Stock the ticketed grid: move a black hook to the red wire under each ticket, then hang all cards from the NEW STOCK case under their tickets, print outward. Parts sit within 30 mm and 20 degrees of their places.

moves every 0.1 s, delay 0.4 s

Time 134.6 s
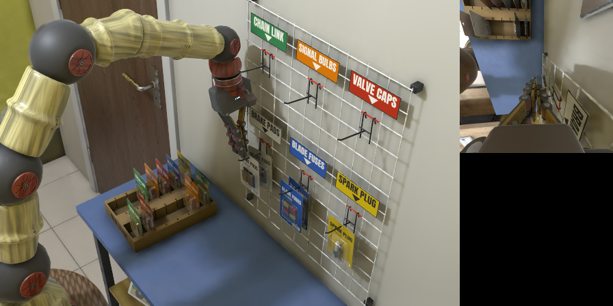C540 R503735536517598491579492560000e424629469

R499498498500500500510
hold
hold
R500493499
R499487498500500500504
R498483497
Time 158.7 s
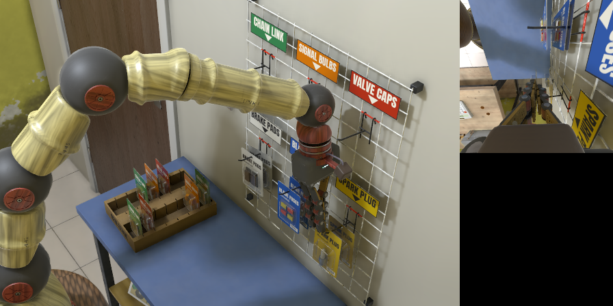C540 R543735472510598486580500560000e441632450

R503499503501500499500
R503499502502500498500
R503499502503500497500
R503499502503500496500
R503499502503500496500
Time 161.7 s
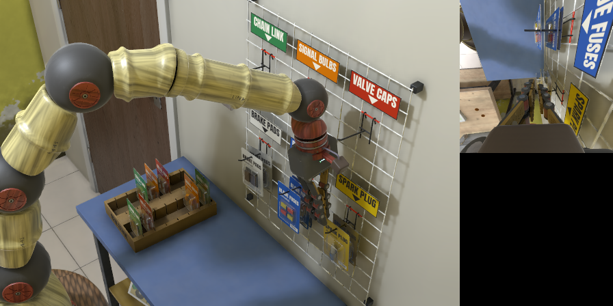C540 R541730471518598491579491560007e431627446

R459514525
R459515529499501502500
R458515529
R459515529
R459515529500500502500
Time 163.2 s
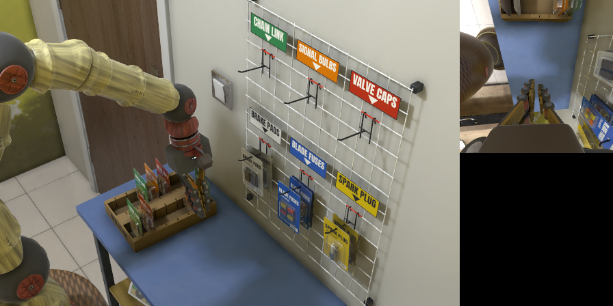C540 R474752503514598488581496559007e405624449

R459515530500500502500
R459515530500501502500
R459515530
R460515530
R464514527501501502500
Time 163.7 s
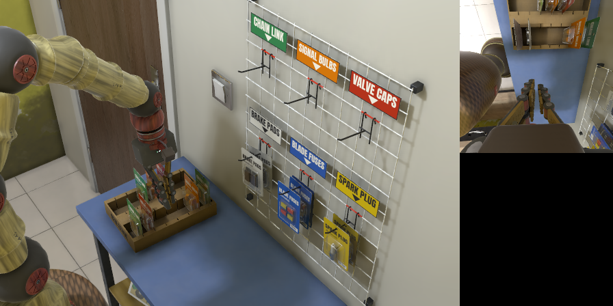C540 R452761519513598486582498558007e405626459

R469511523
R478507515
R487503509
R495500504
R498499501500500501500
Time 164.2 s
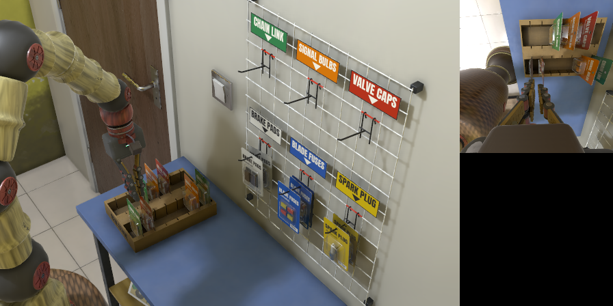C540 R432770535511598485583499556007e402631472

hold
hold
hold
Re501496506
hold
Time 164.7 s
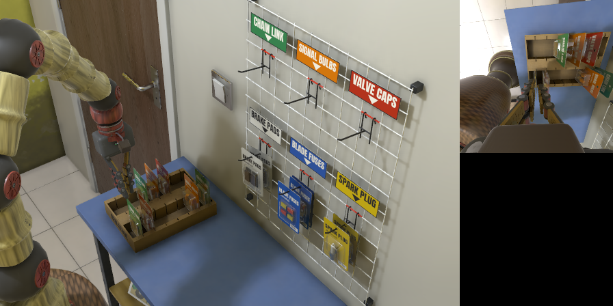C540 R427772539510598485583500556007e401632474

hold
R500502498500500500510
R499505498
R499509498
R499510499
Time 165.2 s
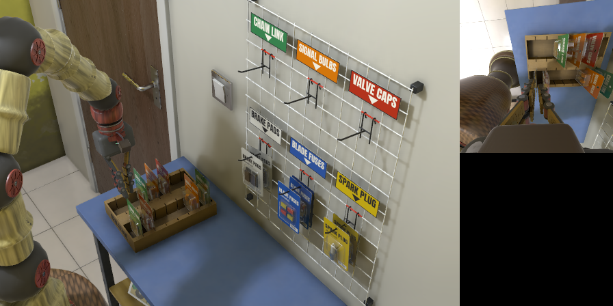C540 R427772539510598485583500556007e402631475

R499512499
R500512499
R500510499
R501507499
R500503499
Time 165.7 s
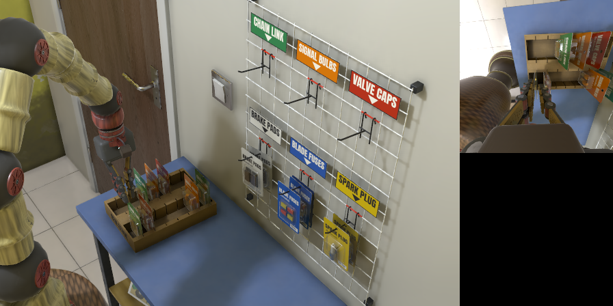C540 R427778539510598485583500556016e402633478

hold
hold
hold
R500499499500500500483
hold
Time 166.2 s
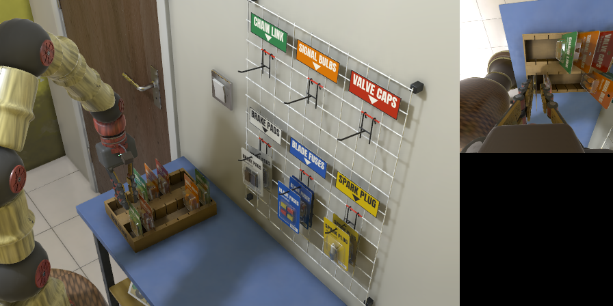C540 R427782539510598485583500556017e403635481

hold
R499498498
hold
hold
hold
hold
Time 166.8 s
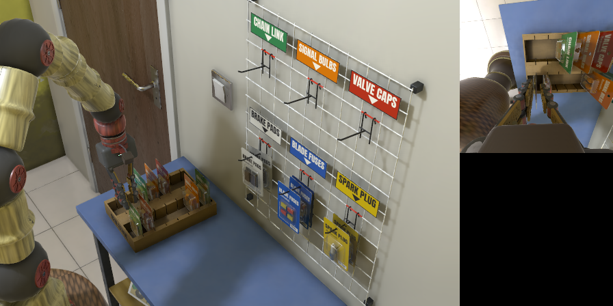C540 R427782539510598485583500556012e403635481

hold
hold
hold
hold
R500497499e501499505
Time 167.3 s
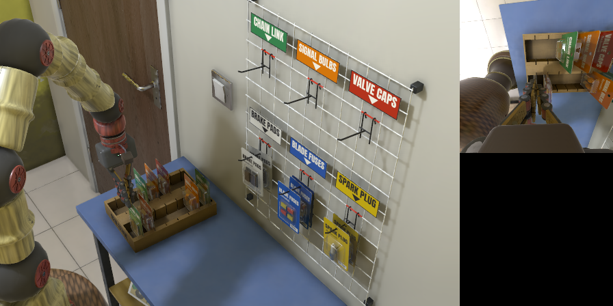C540 R427782539510598485583500556001e403635481

R500493499e501494505
R499486499e501488504
R499481499e500484503
R499476499e501479504
R500472498e501476502
R500468499e500475499
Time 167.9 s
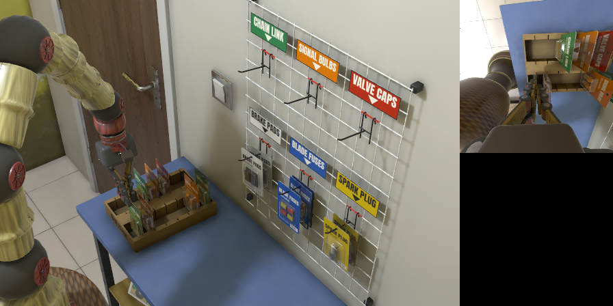C540 R427780539510598485583500556000e403634481

R500472499e500477501
R499474499e501478503
R499477499e501479504
R499477499e501480504
R500478499e501480504
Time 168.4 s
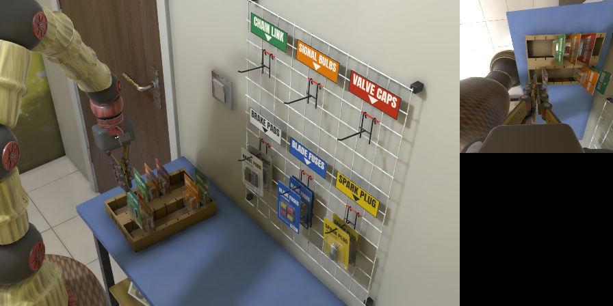C540 R427765539510598485583500556000e403619480

R500476499e501480503
R499477498e501480504
R499477498e501480504
R499477499e501480504
R500477499e501480503
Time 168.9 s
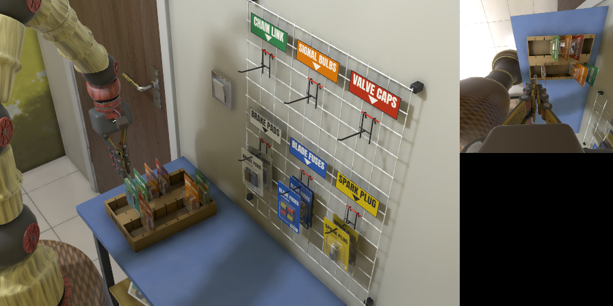C540 R427753539510598485583500556000e403607480

R500479498e501481504
R499484498e502483507
R499490498e502490507
hold
hold
